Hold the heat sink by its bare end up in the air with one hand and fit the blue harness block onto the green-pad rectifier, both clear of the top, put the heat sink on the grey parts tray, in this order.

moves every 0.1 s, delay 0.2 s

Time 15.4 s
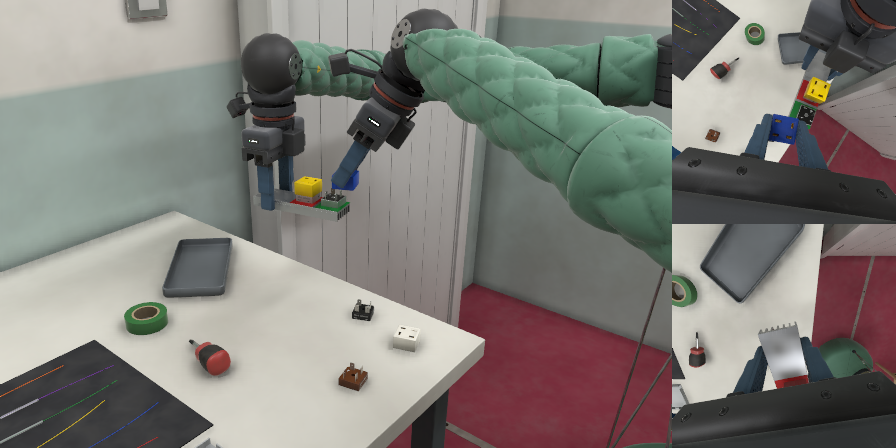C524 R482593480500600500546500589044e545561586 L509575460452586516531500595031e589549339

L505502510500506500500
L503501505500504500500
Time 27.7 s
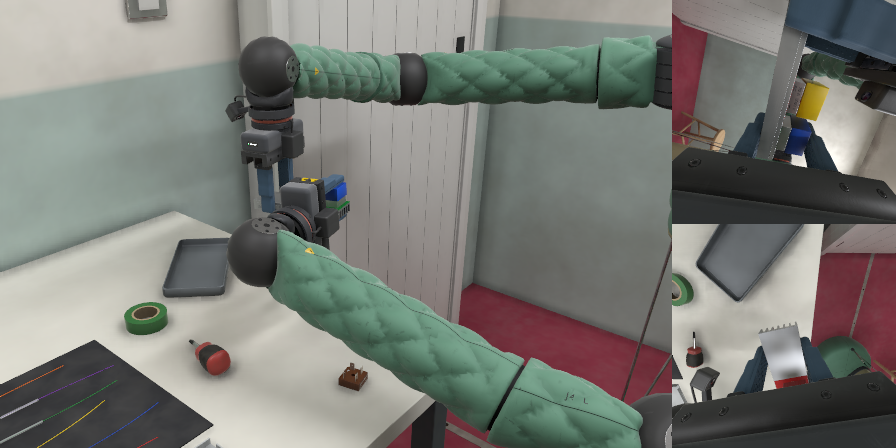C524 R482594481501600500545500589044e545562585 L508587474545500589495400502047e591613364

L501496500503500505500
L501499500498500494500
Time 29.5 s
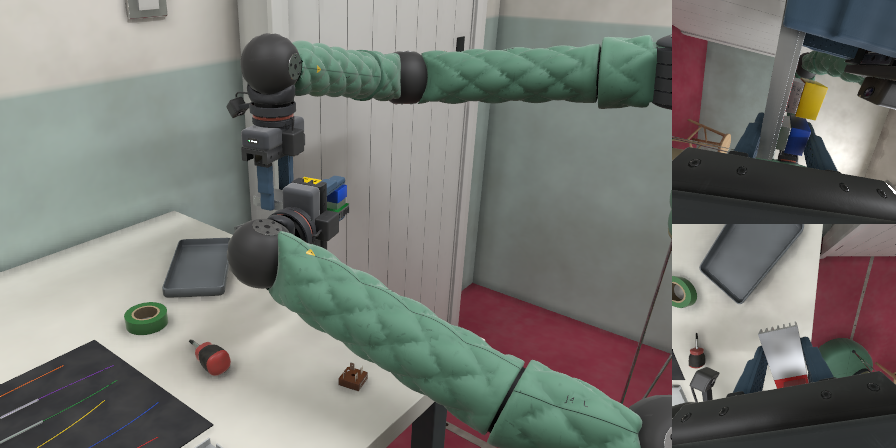C524 R482592481499600500546500589044e545561586 L508587474545500589504400498046e592614365

L501499500497500495500
hold
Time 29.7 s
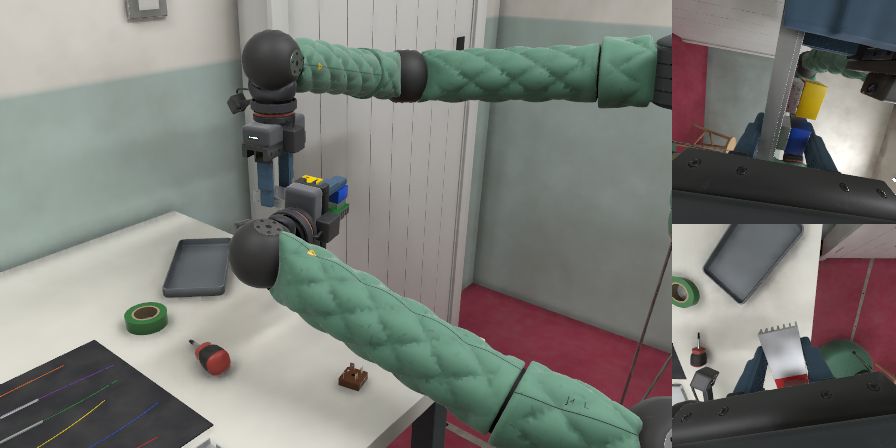C524 R482591481499600500546500589044e545561586 L508587474545500589505400497046e592614365

L501499499499500498500
hold
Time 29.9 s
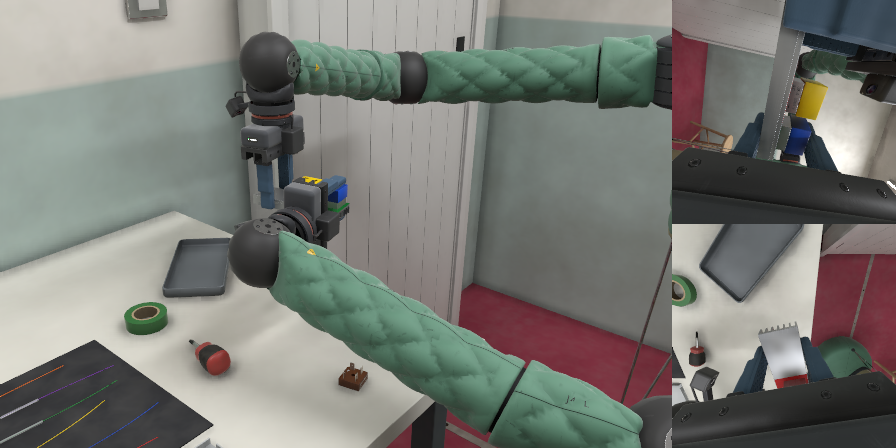C524 R482592481501600499546500589044e545561586 L508587474545500589502400499047e592614365

hold
L501499500
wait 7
L501499500499500499533
hold
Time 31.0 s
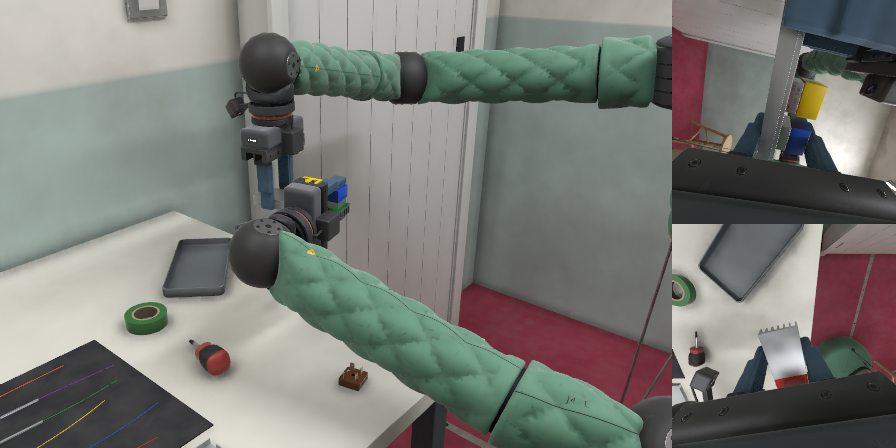C524 R482592481501600500546500589044e545561585 L508587474545500589502400499047e592614365

hold
R501499499 L501499499500500499500
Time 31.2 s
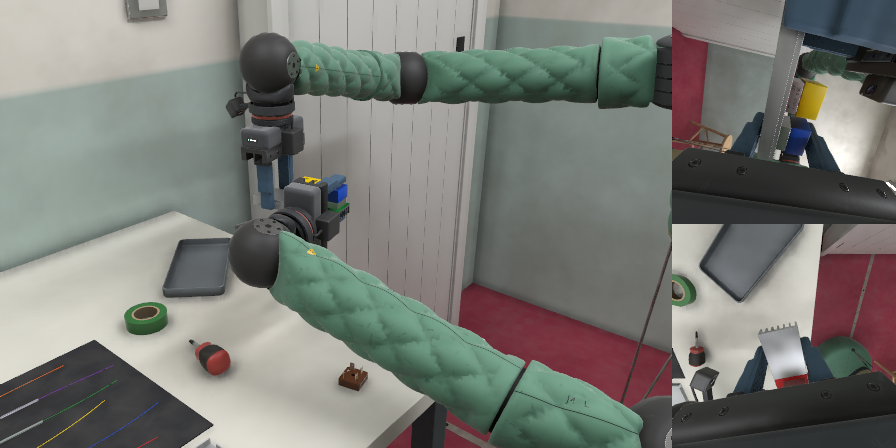C524 R482593481501600500546500589044e545561586 L508587475545500589502400499062e592614365

hold
L499500495
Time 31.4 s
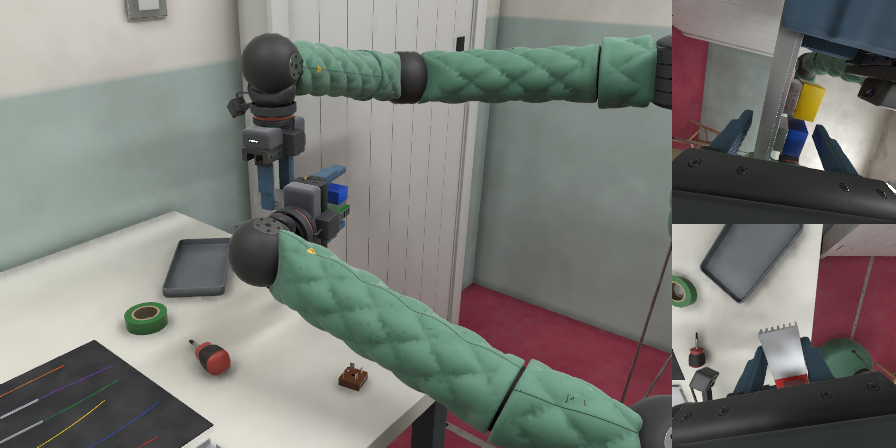C524 R482593481500600500546500589044e545561585 L508587475545500589501400500080e591614365

L497500489
L493499481
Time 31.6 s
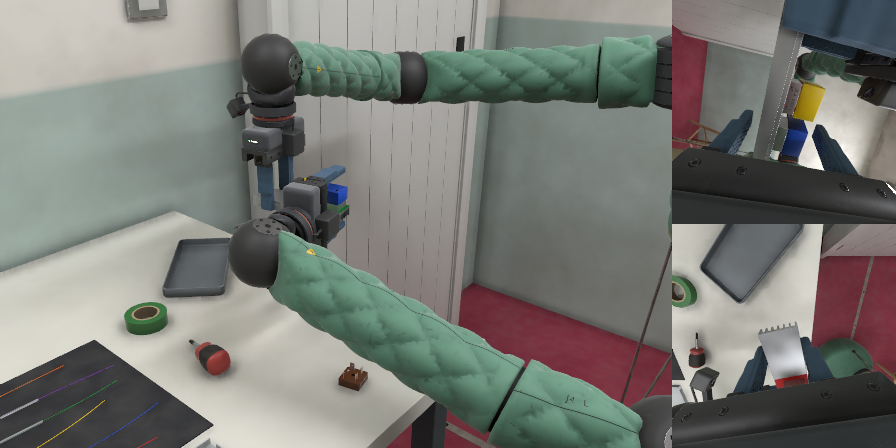C524 R482593480500600500546500589044e545561585 L508587474545500589501400500080e591614365

L488499474
L487498467
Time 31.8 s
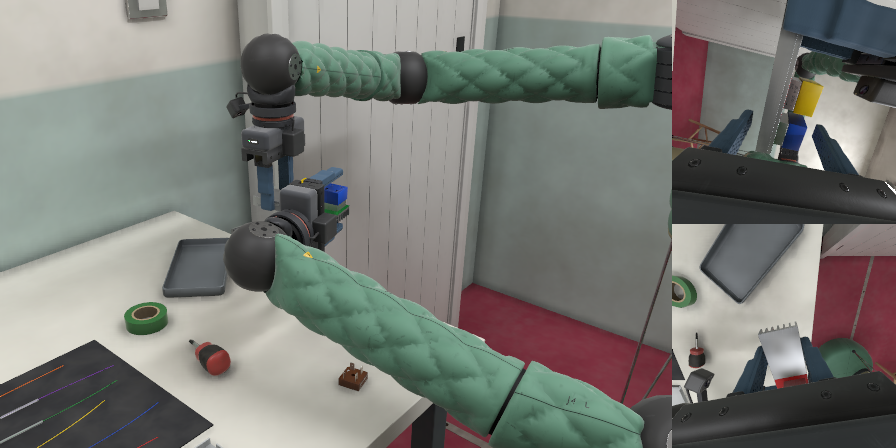C524 R482593481500600500546500589044e545561585 L506587472545500589501400500080e592613364

L489496463
R499499501500502500500 L494492463
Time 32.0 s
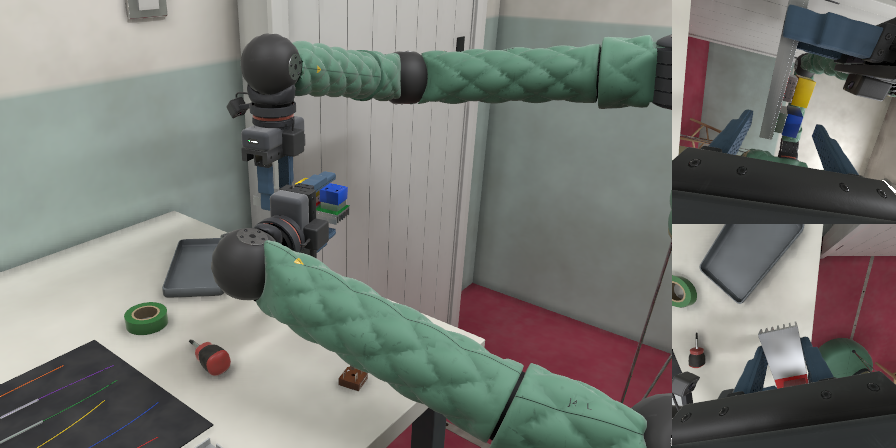C524 R482593480500600500546500589044e545561585 L503587465545500589500400500080e591612363

R495500503500504500500 L502489467
R488502507500508500500 L506489475
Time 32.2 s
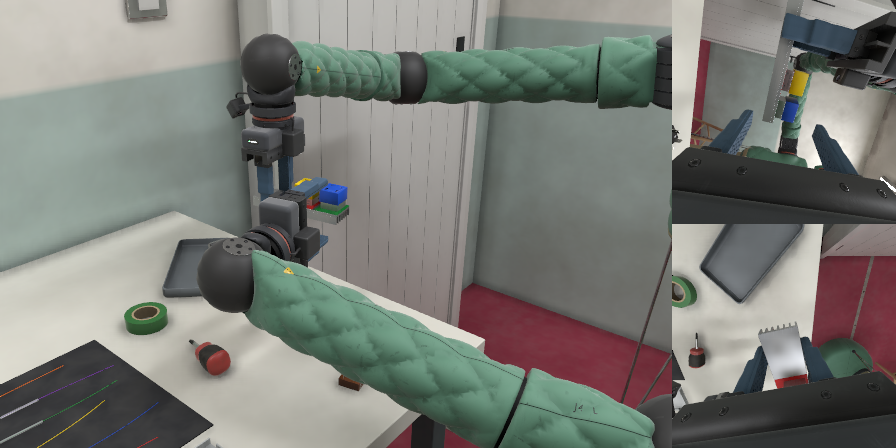C524 R482593481500600500546500589044e545561585 L501586457545500590500400500080e591610361

R481504511500512500500 L506492483
R476506514499515500500 L504495491
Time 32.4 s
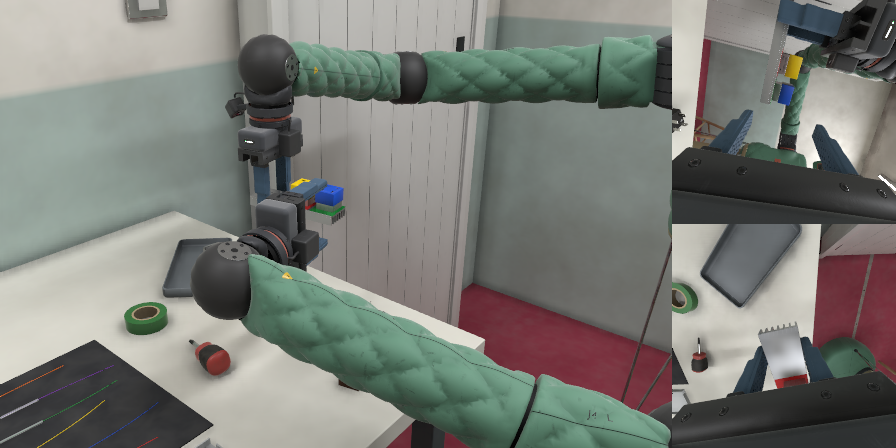C524 R480593482500600501550500587044e545561586 L502584451545500590501400500080e593609357

R474507516499516500500
R472507517500517500500
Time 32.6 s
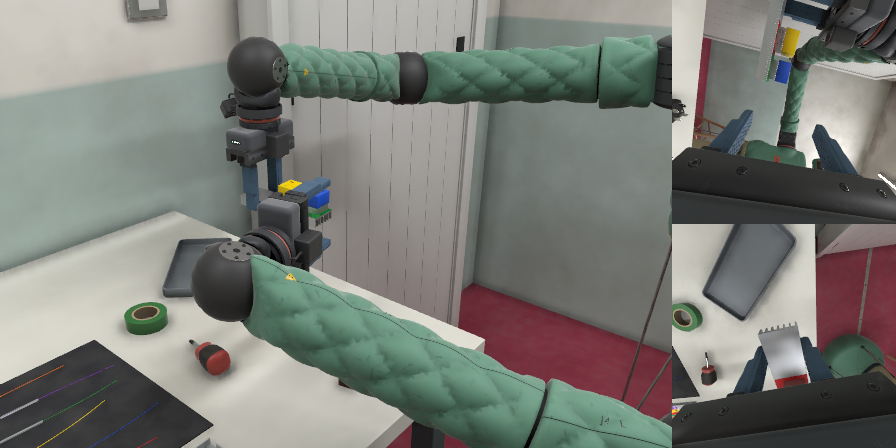C524 R475595485500600501558500581044e545562586 L503582448545500589501400500080e594608355

R471506516500517500500
R471506516500518500500
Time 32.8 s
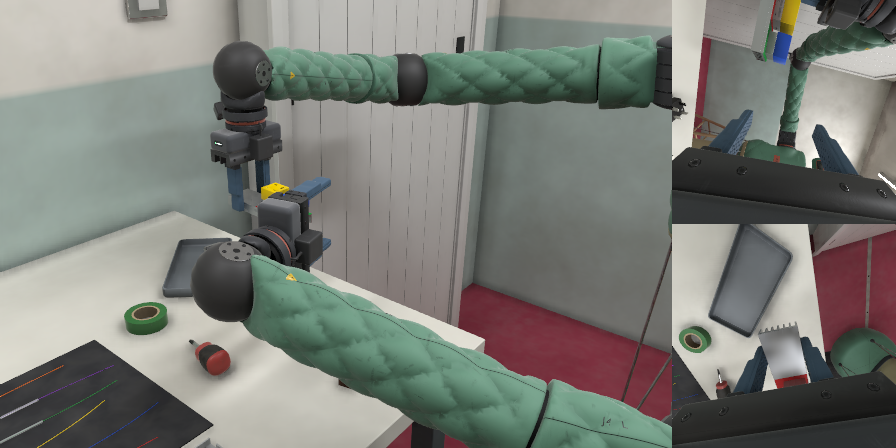C524 R467597489500600500571500571044e545563585 L502582447545500589501400500080e594608354

R472506516500518500500 L501499499
R474507515500517500500 L501499499
